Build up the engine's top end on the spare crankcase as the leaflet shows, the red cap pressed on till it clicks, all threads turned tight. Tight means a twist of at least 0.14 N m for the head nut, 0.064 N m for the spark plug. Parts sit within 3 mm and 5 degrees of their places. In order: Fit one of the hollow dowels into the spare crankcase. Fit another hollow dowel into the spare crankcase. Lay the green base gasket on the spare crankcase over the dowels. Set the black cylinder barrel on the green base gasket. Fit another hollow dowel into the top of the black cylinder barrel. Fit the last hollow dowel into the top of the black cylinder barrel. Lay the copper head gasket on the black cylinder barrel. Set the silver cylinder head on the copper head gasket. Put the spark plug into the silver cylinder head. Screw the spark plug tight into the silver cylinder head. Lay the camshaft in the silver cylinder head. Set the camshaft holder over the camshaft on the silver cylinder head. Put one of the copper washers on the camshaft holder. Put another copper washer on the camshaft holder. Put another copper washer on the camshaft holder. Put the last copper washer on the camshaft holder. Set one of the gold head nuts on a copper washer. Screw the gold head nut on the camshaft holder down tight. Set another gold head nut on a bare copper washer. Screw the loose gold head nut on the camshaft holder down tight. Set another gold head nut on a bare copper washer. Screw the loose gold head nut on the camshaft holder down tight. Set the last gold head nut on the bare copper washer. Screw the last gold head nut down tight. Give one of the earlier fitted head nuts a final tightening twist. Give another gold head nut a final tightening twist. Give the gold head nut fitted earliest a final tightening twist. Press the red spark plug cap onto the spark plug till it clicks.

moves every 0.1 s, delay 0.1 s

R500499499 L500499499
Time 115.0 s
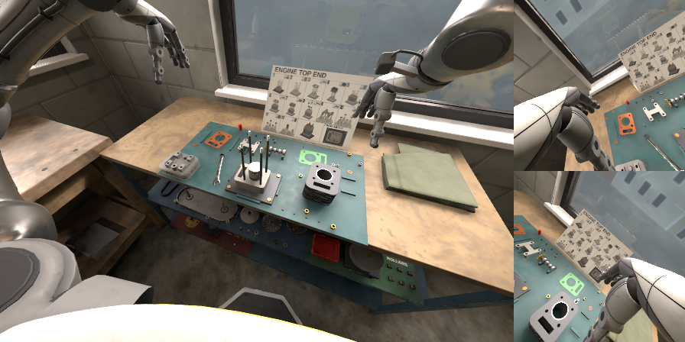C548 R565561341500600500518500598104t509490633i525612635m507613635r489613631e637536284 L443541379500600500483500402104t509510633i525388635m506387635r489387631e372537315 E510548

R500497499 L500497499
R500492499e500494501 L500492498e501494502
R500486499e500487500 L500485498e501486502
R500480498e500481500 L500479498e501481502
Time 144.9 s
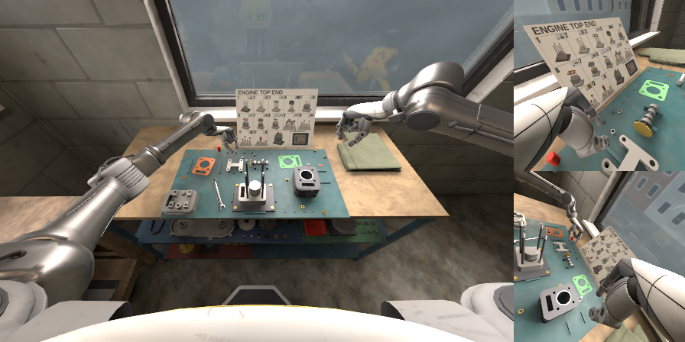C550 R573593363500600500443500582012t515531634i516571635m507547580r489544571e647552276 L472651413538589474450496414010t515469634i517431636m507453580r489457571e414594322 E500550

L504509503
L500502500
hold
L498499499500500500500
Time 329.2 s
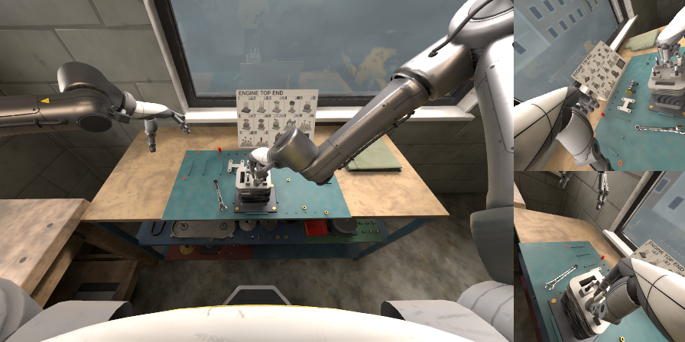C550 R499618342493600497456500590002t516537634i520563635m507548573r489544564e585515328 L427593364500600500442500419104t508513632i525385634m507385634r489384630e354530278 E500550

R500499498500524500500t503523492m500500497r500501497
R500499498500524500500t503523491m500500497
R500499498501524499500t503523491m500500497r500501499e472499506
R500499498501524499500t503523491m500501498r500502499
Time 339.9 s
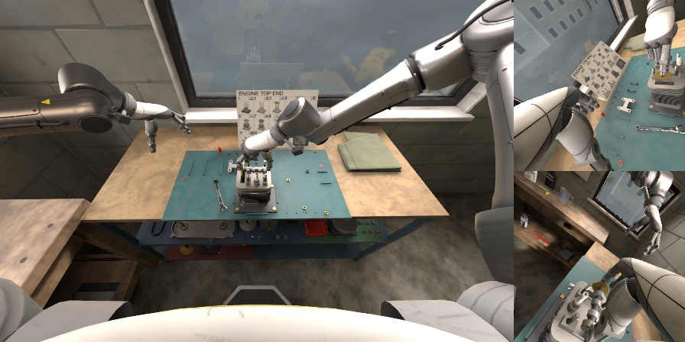C550 R497616349492600500400492502057t510500634i517600635m507548567r488547560e592516326 L428594364500600500442500419104t508513632i525385634m507385634r489384630e354530278 E500550

R501503498t500525500
Rt500525500
Rt500525500
Rt500525500
R501500499t500525500
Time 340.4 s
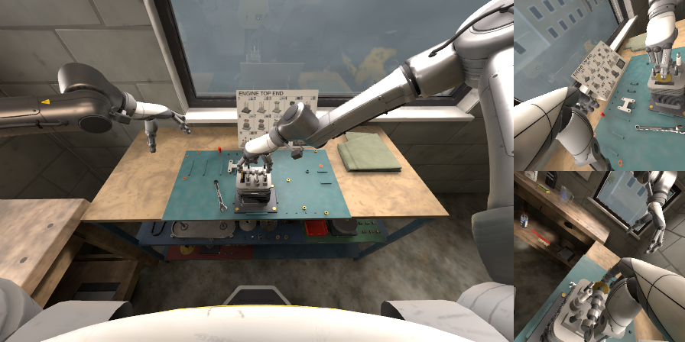C550 R497617349492600501400492502057t510500634i517600635m507548567r488547560e592518327 L428594364500600500442500419104t508513632i525385634m507385634r489384630e354530278 E500550

R501502500t500525500
R501503499t500525500
R501503499t500525500
R501503498t500525500
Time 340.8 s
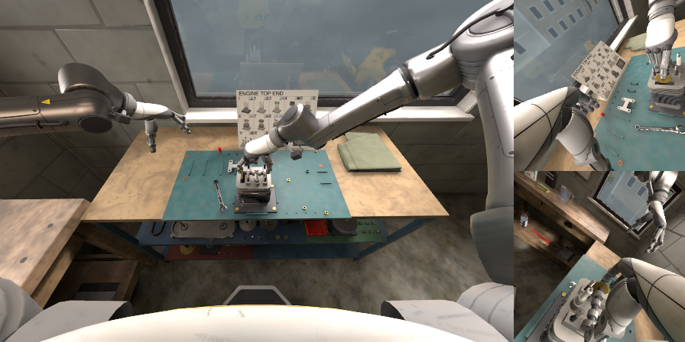C550 R497618349492600500400492502057t510500634i517600635m507548567r488547560e592519327 L428594364500600500442500419104t508513632i525385634m507385634r489384630e354530278 E500550

R502503499t500525500
R502503499t500525500
R501503499t500525500
Rt500525500
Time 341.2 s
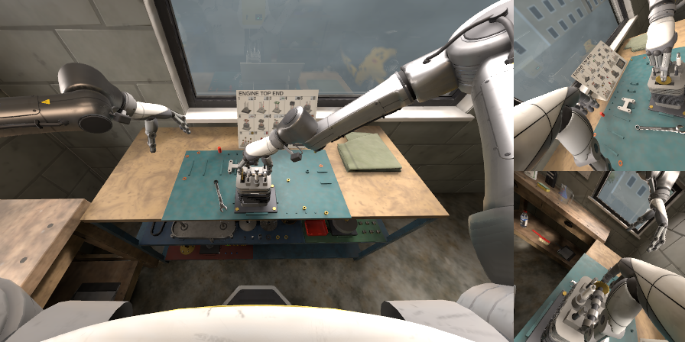C550 R497620349492600501400492503057t510500634i517600635m507548567r488547560e592521328 L428594364500600500442500419104t508513632i525385634m507385634r489384630e354530278 E500550

R501498499t500525500
Rt500525500
Rt500525500
Rt500525500
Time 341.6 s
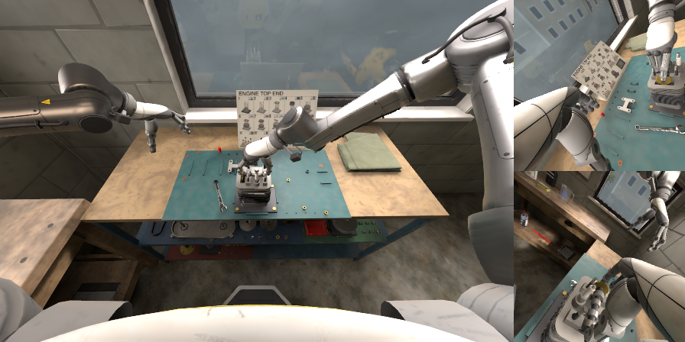C550 R497620349493600500400493502057t510500634i517600635m507548567r488547560e591520328 L428594364500600500442500419104t508513632i525385634m507385634r489384630e354530278 E500550

R501499498t500525500
Rt500525500
Rt500520500i501481500
Rt500508501i500493501
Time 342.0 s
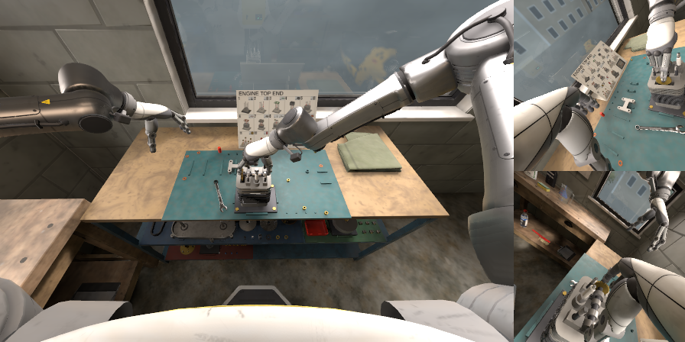C550 R497620349493600501400493502057t510500634i517600635m507548567r488547560e591520328 L428594364500600500442500419104t508513632i525385634m507385634r489384630e354530278 E500550

Rt500499500i500501500
hold
Ri500501500
Rt500499500
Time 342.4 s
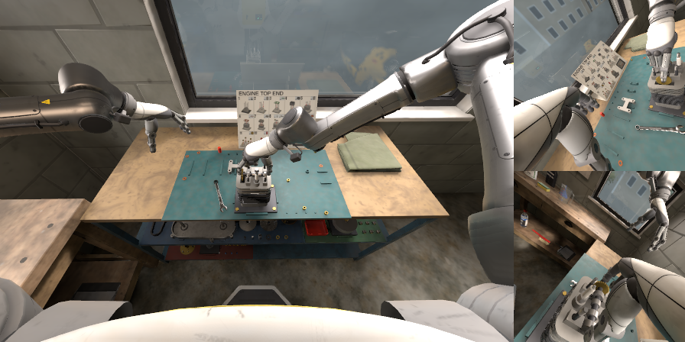C550 R497620349493600501400493502060t510498634i517602635m507548567r488547560e591520328 L428594364500600500442500419104t508513632i525385634m507385634r489384630e354530278 E500550

Rt500498500i500502500
Rt499495500i500507500m500499503r500499503
Ri500506500m500498507r500499505
Rt500498500i500503500m500498508r500499506
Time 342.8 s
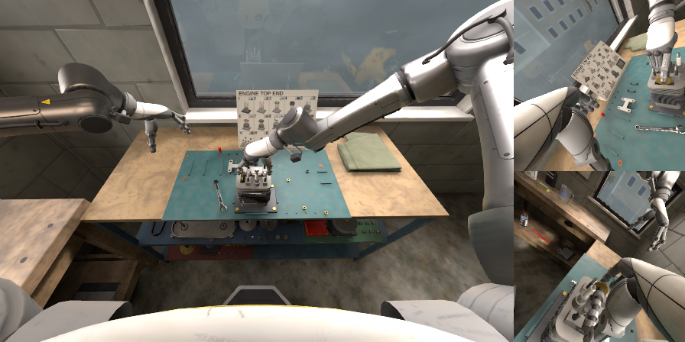C550 R497620349492600501400492502068t509494634i517609635m507547570r488546563e592520328 L428594364500600500442500419104t508513632i525385634m507385634r489384630e354530278 E500550

Rt500501500m500499508r501499506
R501493499m500501506r501499505
R501486498r501498504
R501482498r500498503
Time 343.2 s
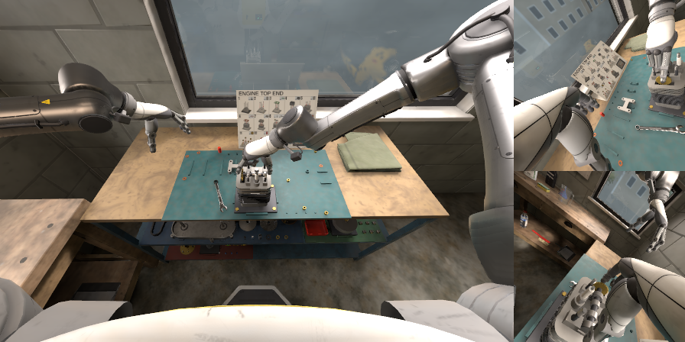C550 R497617349492600501400492502066t509495634i517608635m507547579r489545569e592518327 L428594364500600500442500419104t508513632i525385634m507385634r489384630e354530278 E500550

R501482499m500500501
R501488499
hold
hold
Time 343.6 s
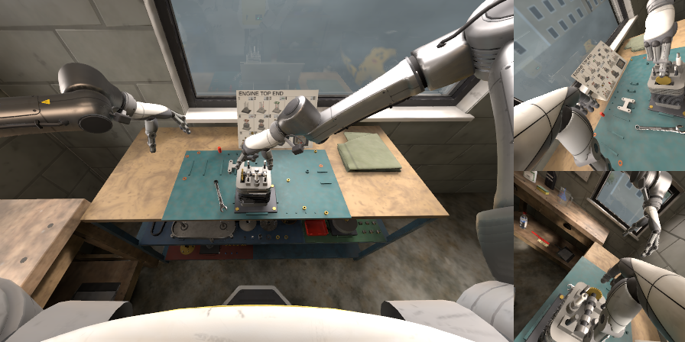C550 R497613349492600501400492503066t509495634i517608635m507547580r489543571e592514326 L428594364500600500442500419104t508513632i525385634m507385634r489384630e354530278 E500550

R497493498t500501500i499498500
R490486499500501500500t500503501i500497501
R480482510500503499500t500510502i500490502m500500499r500501499
R473483524500504499500t500501500i500499500m499500500r500500501
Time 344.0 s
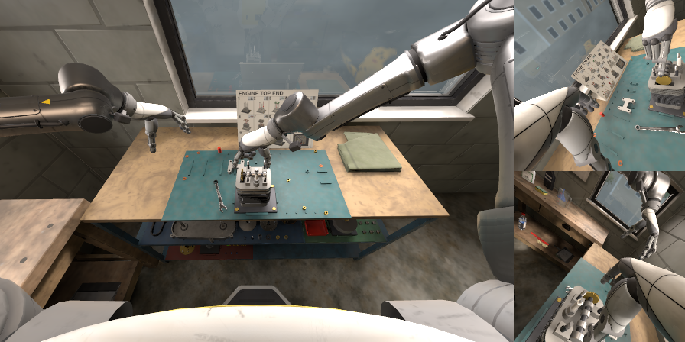C550 R492608351493600500400493505061t510498635i516604636m507547580r489543571e586510326 L427594364500600500442500419104t508513632i525385634m507385634r489384630e353530278 E500550

R473491540500504499500t500507501i500493501m500500499r500500499
R476504550500504499500t499512500i500488501m500500497r500500497
R481520551500504500500t500520501i501480502
R486532546501504500500t500515500i501485500m500500497r500500497
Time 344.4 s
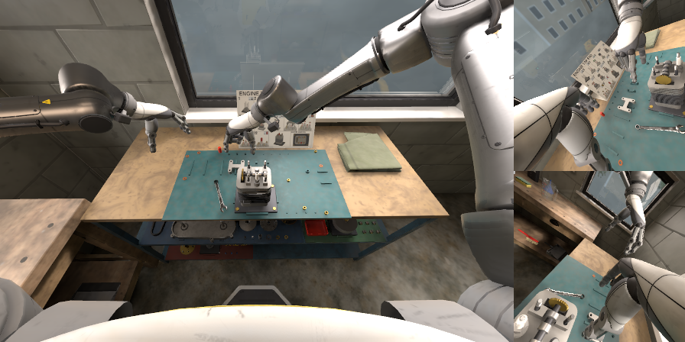C550 R482610370495600499401495510042t512511636i517590638m507547577r489544568e572514331 L428594364500600500442500419104t508513632i525385634m507385634r489384630e354530278 E500550

R491542540501505500500t498487498i500514497m500500503r500500503
R493548535501505500500i499520497
R494551532501504500500
R495552531502504499500
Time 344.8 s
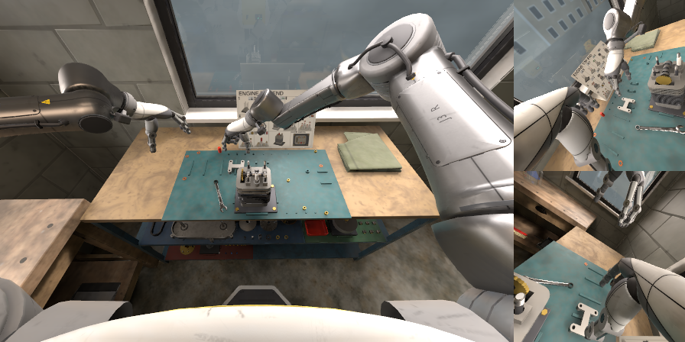C550 R477629386495600499401496516059t510500634i516603635m507547580r489544571e560534337 L428594364500600500442500419104t508513632i525385634m507385634r489384630e354530278 E500550

R496549528502504499500
R496544525501504500500
R498533518501503500500
R499522511
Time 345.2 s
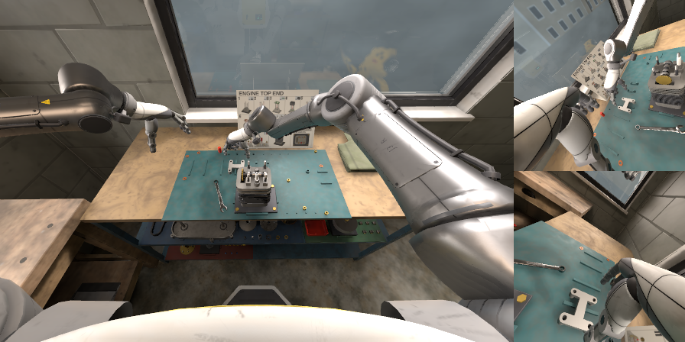C550 R475647397496600499402497520062t510498634i516604635m507547580r489544571e551554337 L428594364500600500442500419104t508513632i525385634m507385634r489384630e354530278 E500550

R501510505502501500500
hold
hold
R502500498
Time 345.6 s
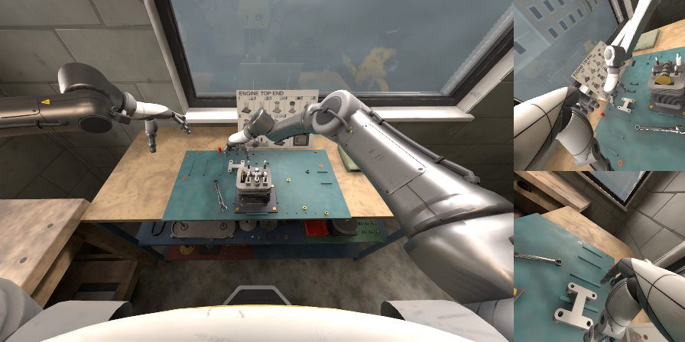C550 R475650399496600500402496521062t510498634i516604635m507547580r489544571e549558337 L428594364500600500442500419104t508513632i525385634m507385634r489384630e354530278 E500550

hold
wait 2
R502499498
hold
hold
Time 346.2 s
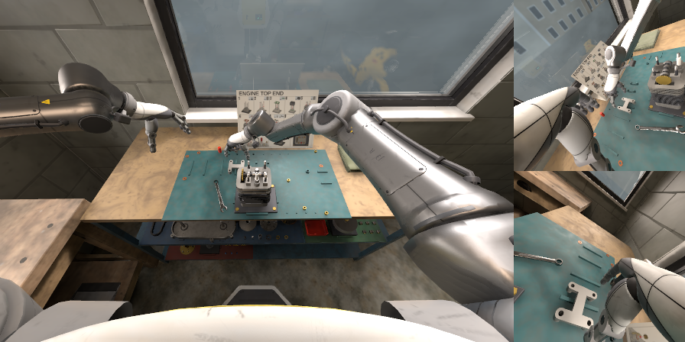C550 R475650399496600500402496521062t510498634i516604635m507547580r489544571e549558337 L428594364500600500442500419104t508513632i525385634m507385634r489384630e354530278 E500550

hold
R501505497
R500511495
R499518493
R498521494e493527495
